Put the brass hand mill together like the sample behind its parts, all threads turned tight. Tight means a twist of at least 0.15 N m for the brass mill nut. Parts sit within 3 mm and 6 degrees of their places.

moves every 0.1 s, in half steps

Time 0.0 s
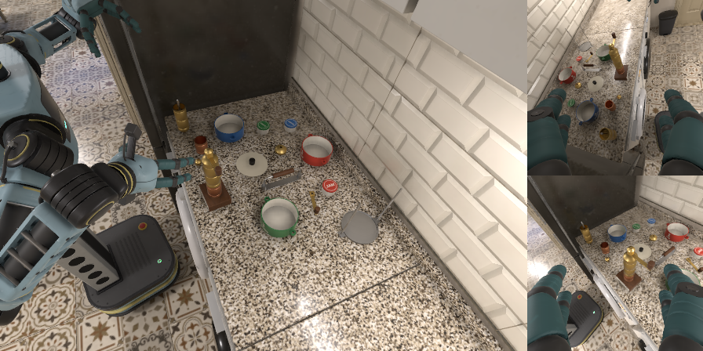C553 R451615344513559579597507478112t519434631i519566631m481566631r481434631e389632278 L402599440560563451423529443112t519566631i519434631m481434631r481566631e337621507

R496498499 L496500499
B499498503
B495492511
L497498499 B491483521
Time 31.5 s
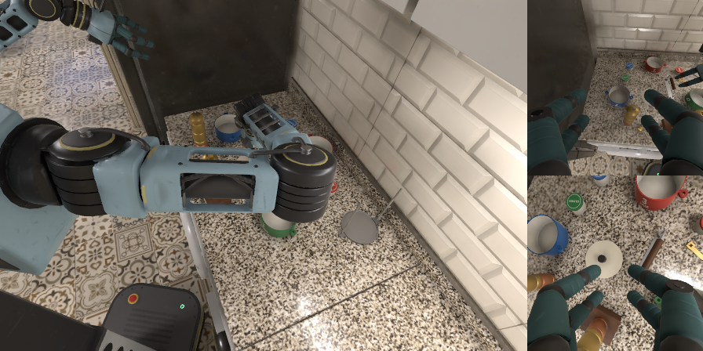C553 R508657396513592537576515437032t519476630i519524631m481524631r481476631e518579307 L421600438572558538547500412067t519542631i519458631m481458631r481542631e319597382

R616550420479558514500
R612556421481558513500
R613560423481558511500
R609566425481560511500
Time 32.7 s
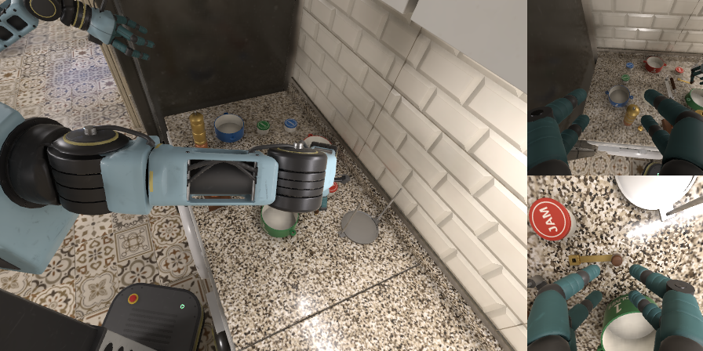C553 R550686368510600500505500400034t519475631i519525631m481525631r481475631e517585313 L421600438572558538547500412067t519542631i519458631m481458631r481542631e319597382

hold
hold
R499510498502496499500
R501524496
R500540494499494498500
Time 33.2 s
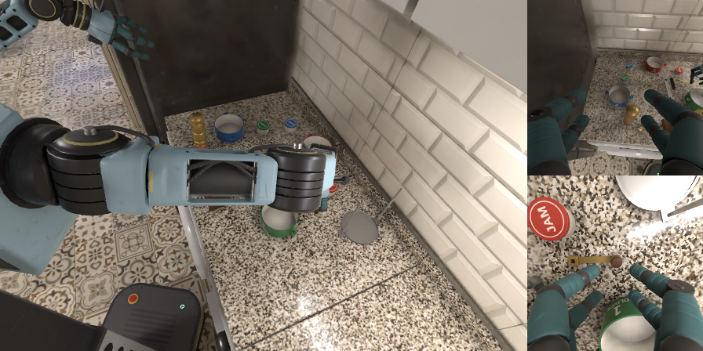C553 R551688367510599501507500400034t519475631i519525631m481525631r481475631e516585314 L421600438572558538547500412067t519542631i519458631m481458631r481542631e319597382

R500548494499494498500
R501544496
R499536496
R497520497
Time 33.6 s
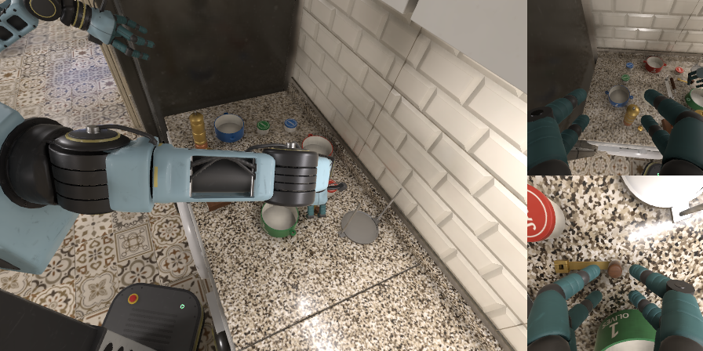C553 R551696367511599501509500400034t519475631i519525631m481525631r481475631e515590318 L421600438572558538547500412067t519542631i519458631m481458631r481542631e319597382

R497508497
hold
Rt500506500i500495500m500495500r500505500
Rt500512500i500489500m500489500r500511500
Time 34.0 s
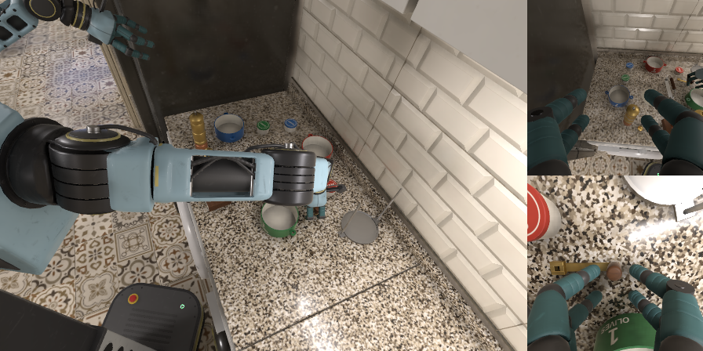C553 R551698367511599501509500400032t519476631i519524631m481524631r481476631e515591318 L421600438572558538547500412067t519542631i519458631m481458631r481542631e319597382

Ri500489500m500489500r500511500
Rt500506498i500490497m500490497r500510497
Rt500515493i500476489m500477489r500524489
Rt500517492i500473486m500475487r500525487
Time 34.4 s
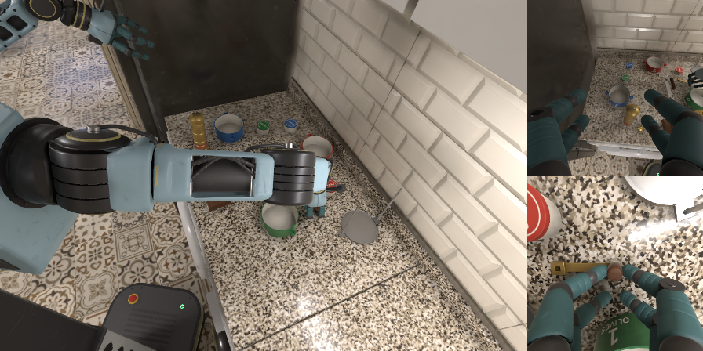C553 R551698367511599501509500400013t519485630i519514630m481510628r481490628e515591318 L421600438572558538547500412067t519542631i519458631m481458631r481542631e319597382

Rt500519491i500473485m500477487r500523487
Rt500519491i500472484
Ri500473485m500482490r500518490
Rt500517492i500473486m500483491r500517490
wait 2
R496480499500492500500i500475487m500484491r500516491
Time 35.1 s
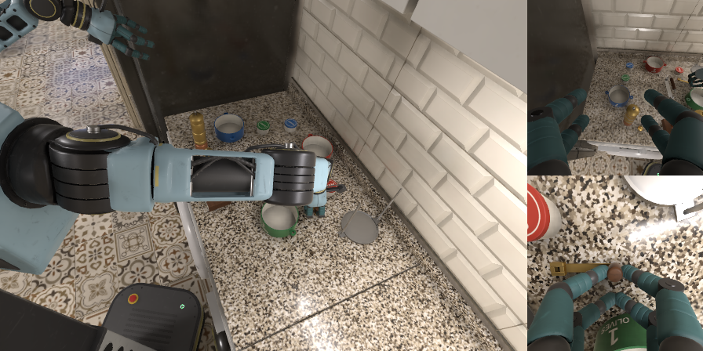C553 R551697367511599501510500400012t519486630i519514630m481505627r481495627e515591318 L421600438572558538547500412067t519542631i519458631m481458631r481542631e319597382

R492460503500484500500
R484432510500472500500t500516493m500485491r500515491
R473410518502464499500
R452394532500454500500
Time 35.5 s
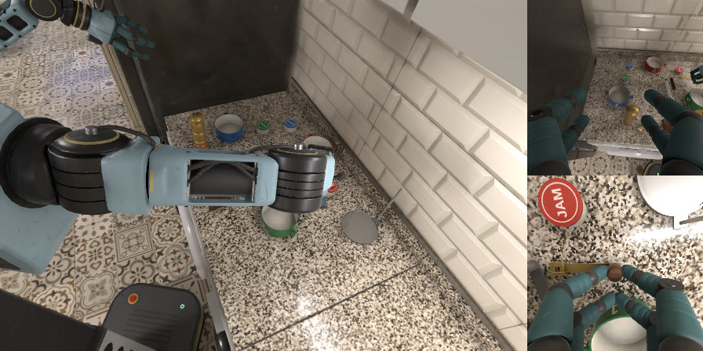C553 R548686369511599503527500404012t519486630i519514630m481505627r481495627e516585313 L421600438572558538547500412067t519542631i519458631m481458631r481542631e319597382

R434388547500448500500
R419392559500442500500
R411400566500440500500
R403408573500440500500i500476488m500485492r500515492
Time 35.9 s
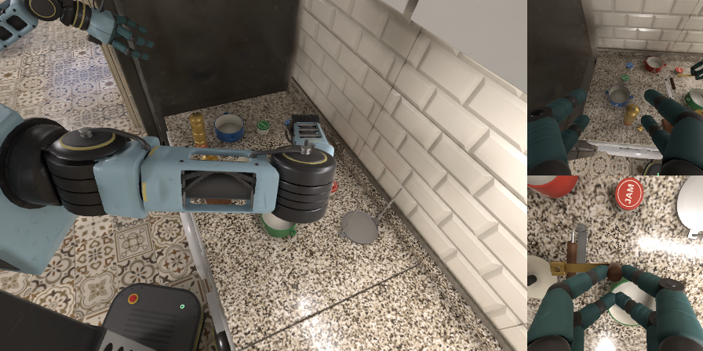C553 R535667380510599507558500419012t519486630i519514630m481505627r481495627e518580307 L421600438572558538547500412067t519542631i519458631m481458631r481542631e319597382

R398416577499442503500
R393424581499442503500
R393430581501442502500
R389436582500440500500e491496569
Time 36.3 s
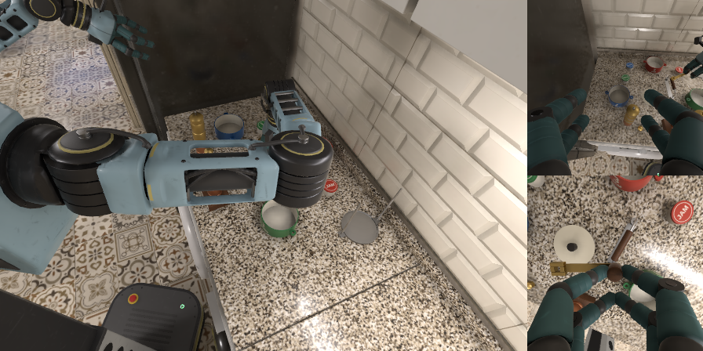C553 R516654394506599509583500444012t519486630i519514630m481505627r481495627e517580314 L421600438572558538547500412067t519542631i519458631m481458631r481542631e319597382

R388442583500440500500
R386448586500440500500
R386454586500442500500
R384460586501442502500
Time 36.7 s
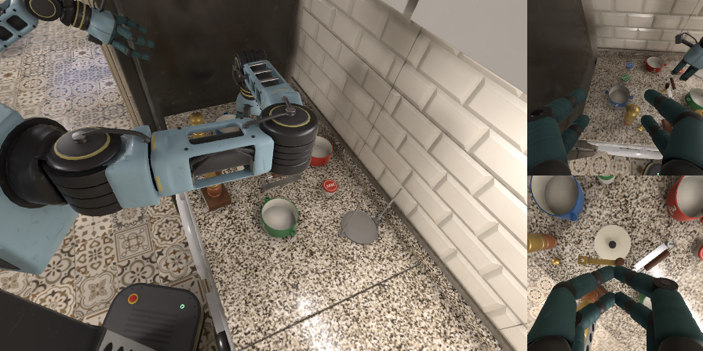C553 R496645410503599510598500478000t519493627i519504626m481505627r481495627e514579328 L421600438572558538547500412067t519542631i519458631m481458631r481542631e319597382

R384468586501444502500t500507498i500488495m500487494r500513494
R394478579501448502500t500492504i500509504m500508504r500492504
R427488552502466499500t500497502i500502502m500501501r500500501
R466494523502484499500t500495503i500508503m500507503r500493503
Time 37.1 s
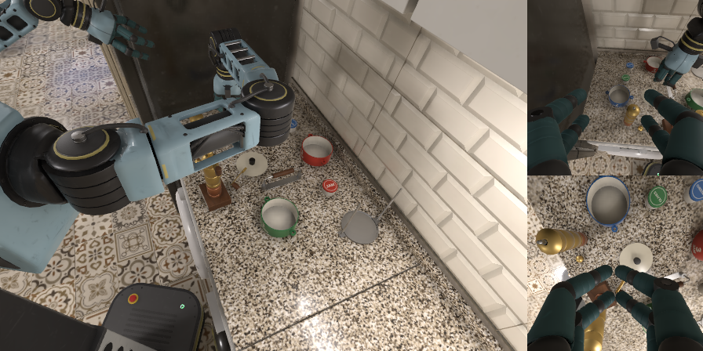C553 R480642423499599510600500506002t519489630i519508629m481508629r481492629e506579344 L421601438572558538547500412067t519542631i519458631m481458631r481542631e319597382

hold
Ri500505502
hold
hold
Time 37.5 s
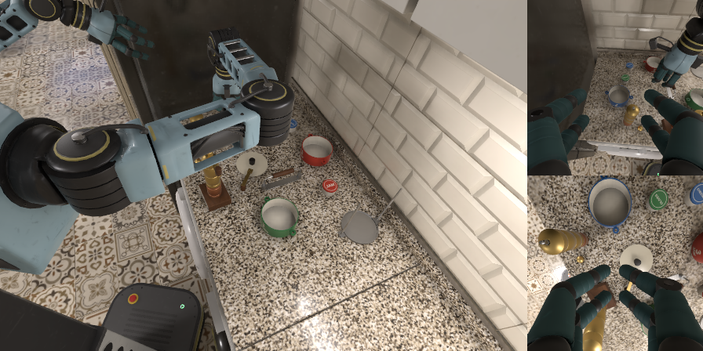C553 R480642422499599511600500506009t519487631i519513631m481513631r481487631e505579344 L421600437572558538547500412067t519542631i519458631m481458631r481542631e319597382

hold
Rt500491500i500509500m500509500r500491500
Rt500479500i500520500m500521500r500480500
Rt500478500i500522500m500522500r500478500
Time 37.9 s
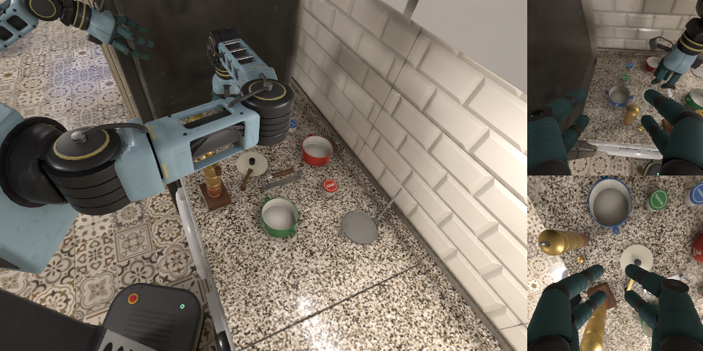C553 R480642423499599511600500506033t519475632i519524631m481524631r481476631e505579344 L421600438572558538547500412067t519542631i519458631m481458631r481542631e319597382

hold
hold
hold
hold
hold
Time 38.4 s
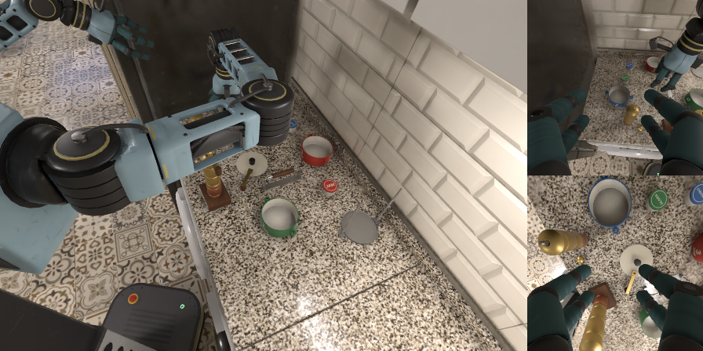C553 R480642423499599511600500506056t519464631i519536631m481536631r481464631e505579344 L421600438572558538547500412067t519542631i519458631m481458631r481542631e319597382

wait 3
R503504486498502501500t500502500i500498500m500498500r500502500
R510514475494506500500t500512500i500488500m500488500r500512500
R521538463490512502500
R526566454487516500500t500511500i500489500m500489500r500511500
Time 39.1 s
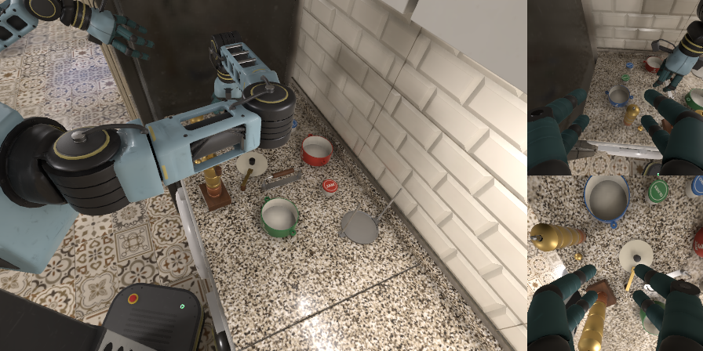C553 R482645419499600508600501503040t519473631i519528631m481528631r481472631e506580342 L421600438572558538547500412067t519542631i519458631m481458631r481542631e319597382

R530594447484522502500t500507498i500489498m500489498r500511498
R532612442479524501500t500503500i500497500m500497500r500504500
R535622438477526502500t500508498i500489497m500489497r500511497
R533624439477526502500t500500501i500499500m500500501r500500501
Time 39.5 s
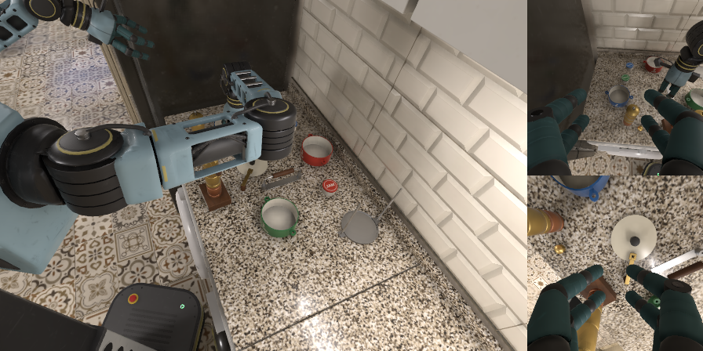C553 R488663410498600496599501489025t519480631i519520630m481520630r481480630e507586340 L421600438572558538547500412067t519542631i519458631m481458631r481542631e319597382

R532614442482526502500t500498501i500502501m500502501r500498501
R530596447484522502500t500496501
R524570455487516500500
R517548464491512499500
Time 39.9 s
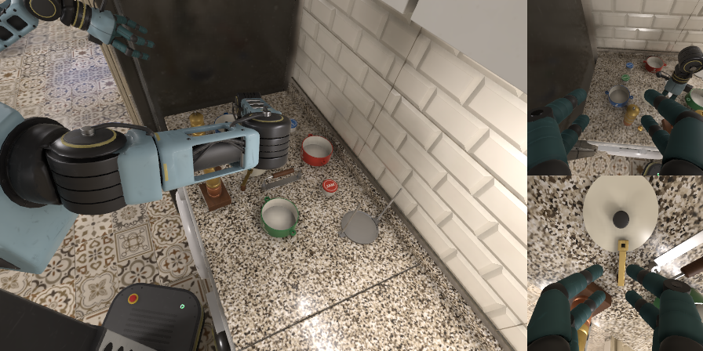C553 R494682400496599485597501475027t519478631i519521631m481521631r481479631e505593340 L421600438572558538547500412067t519542631i519458631m481458631r481542631e319597382

R509524478496506499500r500499500
hold
hold
hold
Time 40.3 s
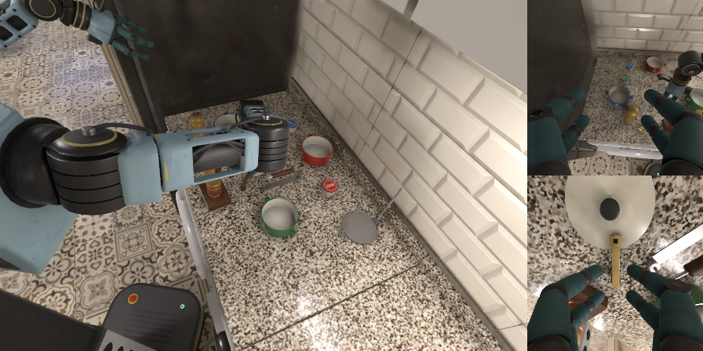C553 R495685398495598483596500472028t519478631i519522631m481522631r481478631e505594339 L421600438572558538547500412067t519542631i519458631m481458631r481542631e319597382

R497512499500500500500
R500528500498502501500
R500542500
R500546500497500499500
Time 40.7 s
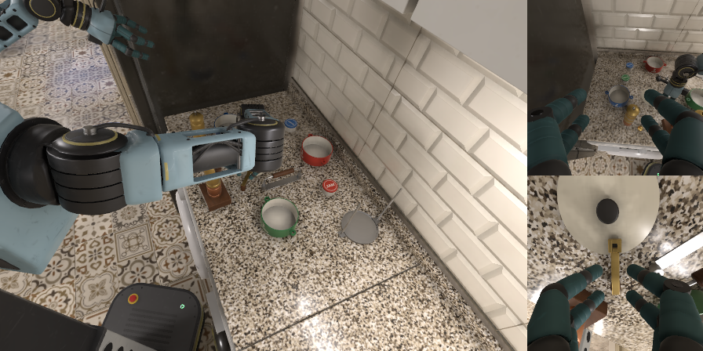C553 R496690398495598482596500471028t519478631i519522631m481522631r481478631e503596341 L421600438572558538547500412067t519542631i519458631m481458631r481542631e319597382

R497544497497500499500
R496536495
R495522493500500500500
hold
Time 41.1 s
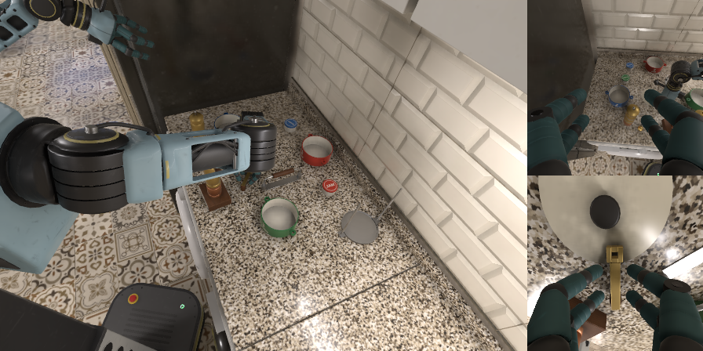C553 R495697397495598481596500472028t519478631i519522631m481522631r481478631e500600343 L421600438572558538547500412067t519542631i519458631m481458631r481542631e319597382

R497502497
Rt500506500i500494500m500494500r500506500
Rt500505499i500496499m500496499r500504499
Rt500511496i500483494m500483494r500517494
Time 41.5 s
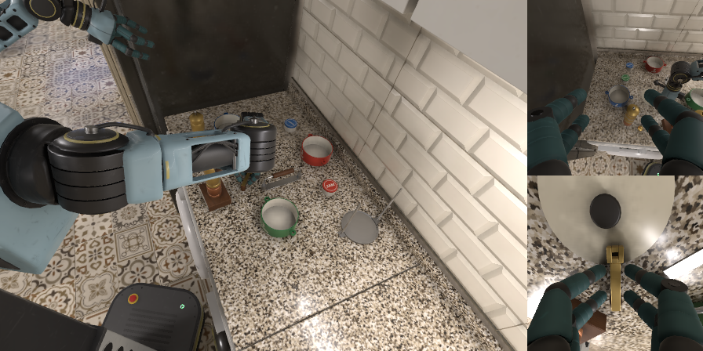C553 R495697397495598481596500472019t519483631i519518631m481518631r481482631e500600343 L421600438572558538547500412067t519542631i519458631m481458631r481542631e319597382

Rt500505500i500495500m500495500r500505500
Rt500502501i500497501
Rt500500501i500498500m500497500r500503500
Rt500511495i500482491m500481491r500519491
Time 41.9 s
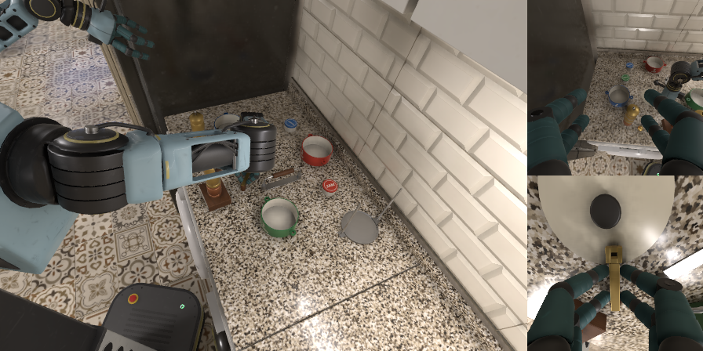C553 R495697397495598481596500472010t519486631i519512630m481513630r481487630e500600343 L421600438572558538547500412067t519542631i519458631m481458631r481542631e319597382

Rt500520488i500469480m500469480r500531480
Rt500521488i500469479m500468478r500532478
Rt500518490i500474482m500470479r500530479
Ri500476484m500474483r500526483
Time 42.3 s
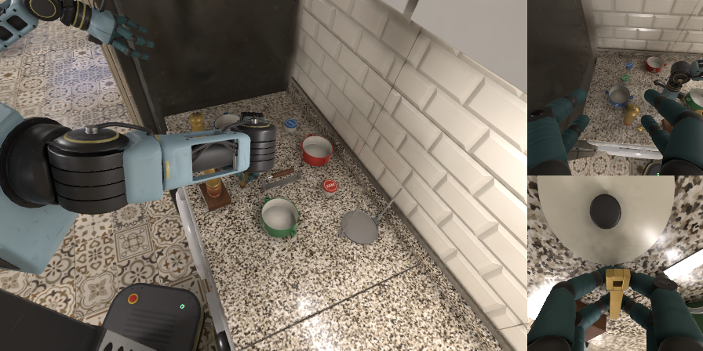C553 R495697397495598481596500472000t519493627i519503626m481504626r481495626e500600343 L421600438572558538547500412067t519542631i519458631m481458631r481542631e319597382

Rt500496505i500508506m500506505r500494505
Rt500494503i500506504m500505503r500495503
Rt500504498i500491496m500491495r500510495
Rt500499501i500502501m500502501r500499501
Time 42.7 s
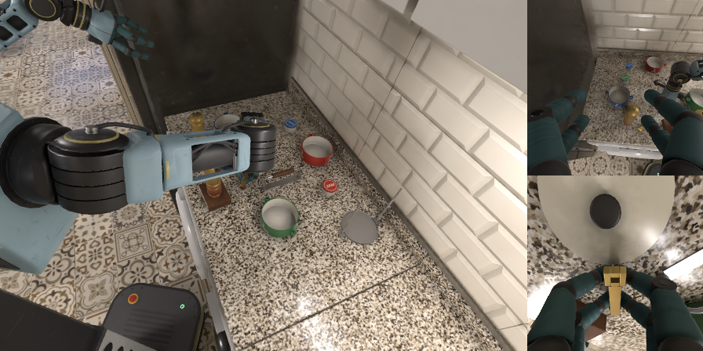C553 R495697397495598481596500472000t519491629i519504628m481506628r481494628e500600343 L421600438572558538547500412067t519542631i519458631m481458631r481542631e319597382

Rt500506498i500492497m500492497r500509497
Rt500504500i500496499m500495499r500505499
Rt500498501i500505502m500504502r500496502
Rm500504502
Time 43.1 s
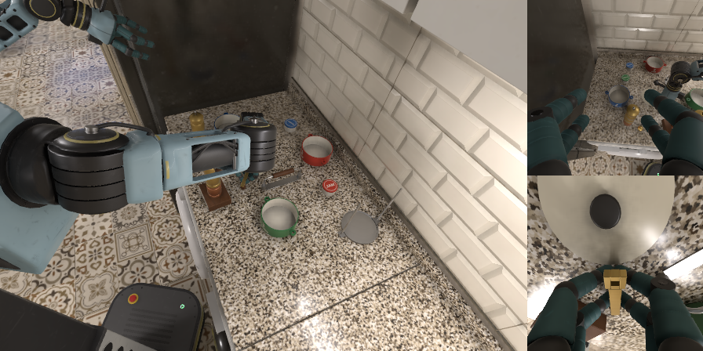C553 R495697397495598481596500472000t519491630i519506629m481508630r481492630e500600343 L421600438572558538547500412067t519542631i519458631m481458631r481542631e319597382

Rt500498501
hold
hold
hold
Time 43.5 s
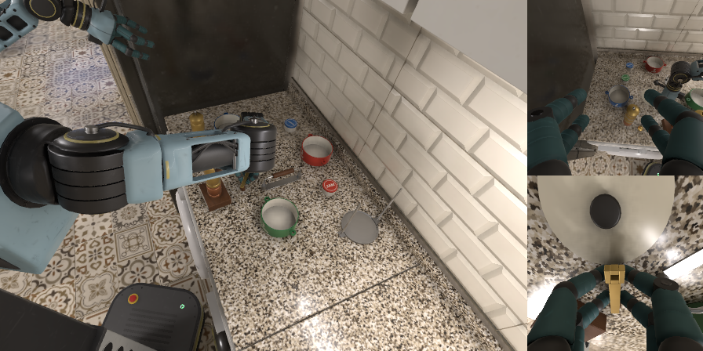C553 R495697397495598481596500472004t519489631i519510631m481510631r481489631e500600343 L421600438572558538547500412067t519542631i519458631m481458631r481542631e319597382

R497496497
R497486497500502500500
R499474496500504500500
R501460491500508500500
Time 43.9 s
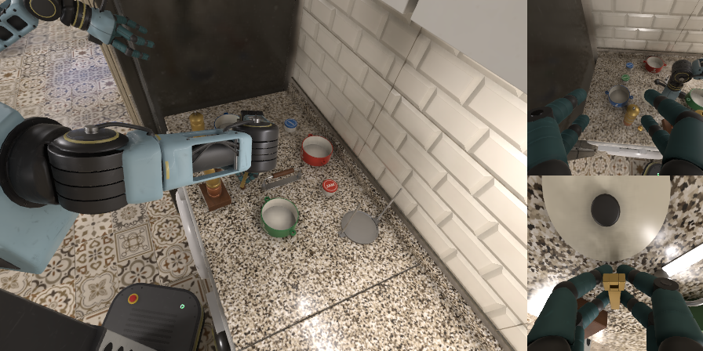C553 R495694397495598481595500470004t519490631i519510631m481510631r481489631e501599343 L421600438572558538547500412067t519542631i519458631m481458631r481542631e319597382

R503448486500512500500
R506436476500514500500
R511430466500516500500
R515428454500518500500
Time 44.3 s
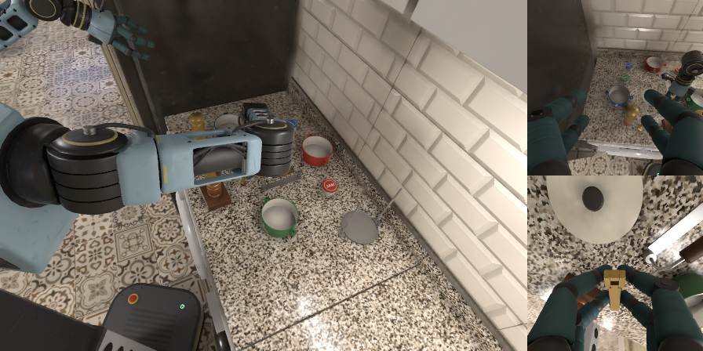C553 R497684393493598483592500462004t519490631i519510631m481510631r481489631e507594337 L421600438572558538547500412067t519542631i519458631m481458631r481542631e319597382

R520432444498520501500
R523438434498520501500
R525446429498518501500
R526454425498518501500
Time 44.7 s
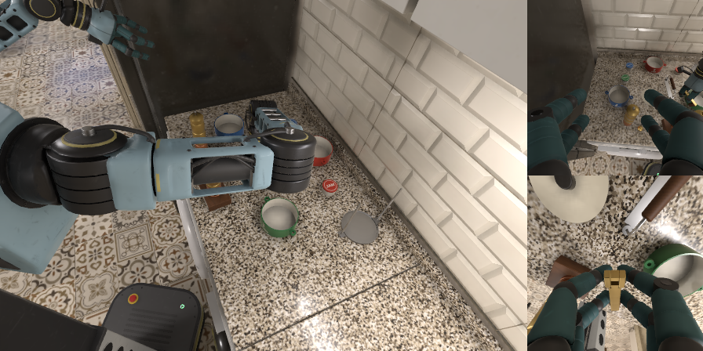C553 R502673382491598484587500451004t519490631i519510631m481510631r481489631e514587324 L421600438572558538547500412067t519542631i519458631m481458631r481542631e319597382

R529460421498518501500
R530468419498520501500
R530474417498520501500
R531480416498520501500
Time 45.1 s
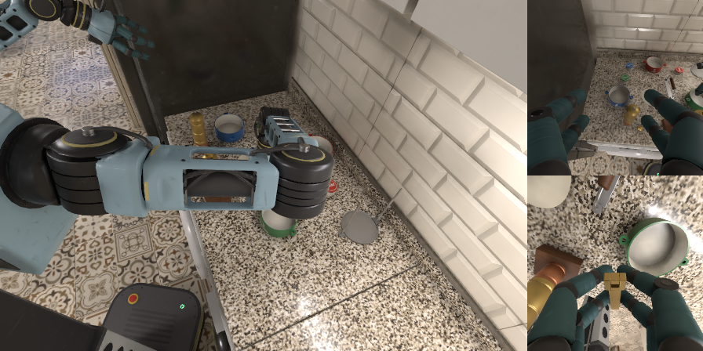C553 R507668368489598484581500441004t519490631i519510631m481510631r481489631e517581309 L421600438572558538547500412067t519542631i519458631m481458631r481542631e319597382

R531486414500518500500
R533492414500518500500
R531498414498518501500
R531504414498520501500
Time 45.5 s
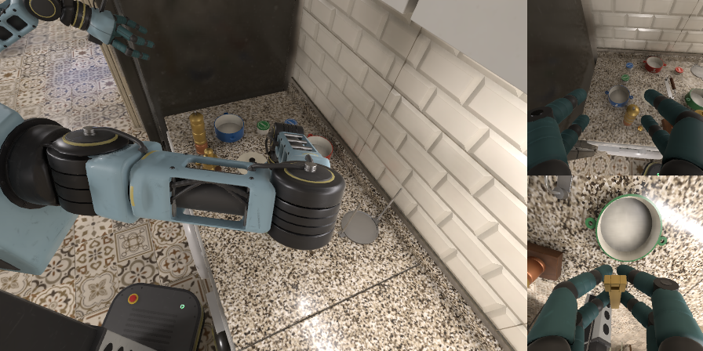C553 R513667353487598486574500432004t519490631i519510631m481510631r481489631e517575296 L421600438572558538547500412067t519542631i519458631m481458631r481542631e319597382

R531510416500520500500
R531518416500520500500e488482449
R530524417500518500500e487488453
R528530420498518501500
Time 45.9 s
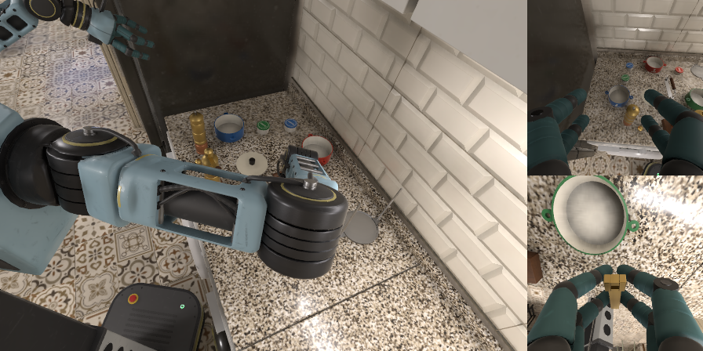C553 R519670339485598488565500424004t519490631i519510631m481510631r481489631e515571286 L421600438572558538547500412067t519542631i519458631m481458631r481542631e319597382

R529534421498518501500
R528540424499520498500
R525546429499520498500
R524552432499520498500
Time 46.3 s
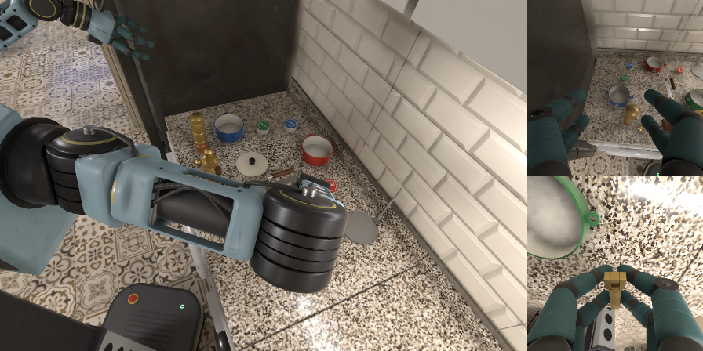C553 R524678326484598489555500417004t519490631i519510631m481510631r481489631e514569282 L421600438572558538547500412067t519542631i519458631m481458631r481542631e319597382

R522558437500518500500
R521562441500518500500
R519564446500518500500
R515560454500516500500
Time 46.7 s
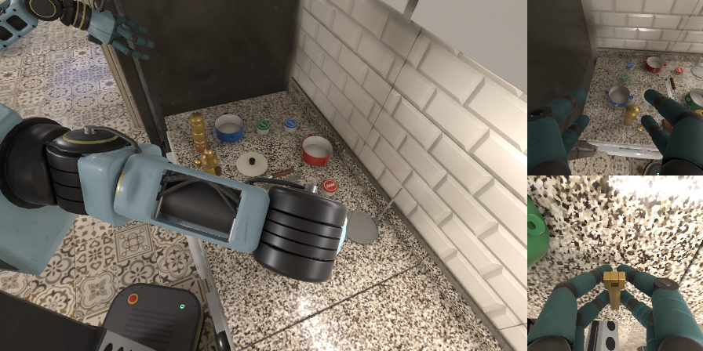C553 R528690316482598491546500411004t519490631i519510631m481511631r481489631e514572284 L421600438572558538547500412067t519542631i519458631m481458631r481542631e319597382

R512554464499514498500
R509544473501512497500
R505536479501508497500r500501500
R502522487499506498500
